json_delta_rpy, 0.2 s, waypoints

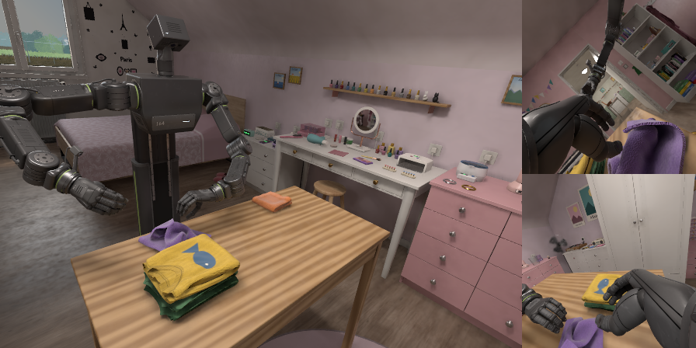R 490 -340 1002, 1 83 -56, 100 0 1, 24, tips 13 21 104, 17 57 105, 4 58 105, -11 58 102, -23 59 92. L 483 -148 888, -2 -64 -77, 16 76 -63, 25, tips 12 -21 104, 17 -58 105, 3 -58 105, -11 -58 102, -23 -60 91. Base. Camera 1243 -529 1387, -67 64 -37, 66 74 8

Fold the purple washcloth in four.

{"right": {"position": {"x": -0.1, "y": -0.3, "z": -0.1}, "grip": 0.30, "thumb": {"thumb_x": 0.1, "thumb_y": -0.3, "thumb_z": 0.1}, "index": {"index_x": 0.0, "index_y": 0.1, "index_z": 0.0}, "ring": {"ring_x": 0.0, "ring_y": 0.7, "ring_z": 0.0}, "little": {"little_x": 0.1, "little_y": -0.1, "little_z": 0.0}}, "left": {"position": {"x": 14.2, "y": 21.6, "z": -1.3}, "rotation": {"roll": 10.3, "pitch": -1.0, "yaw": -0.1}, "thumb": {"thumb_x": 0.1, "thumb_y": 0.3, "thumb_z": 0.0}, "index": {"index_x": 0.0, "index_y": -0.1, "index_z": 0.0}, "middle": {"middle_x": 0.0, "middle_y": -0.1, "middle_z": 0.0}, "ring": {"ring_x": 0.0, "ring_y": -0.1, "ring_z": 0.0}, "little": {"little_x": 0.0, "little_y": -0.2, "little_z": 0.0}}, "base": {"forward": 0.0, "left": -0.1, "turn_left": 0.0}}
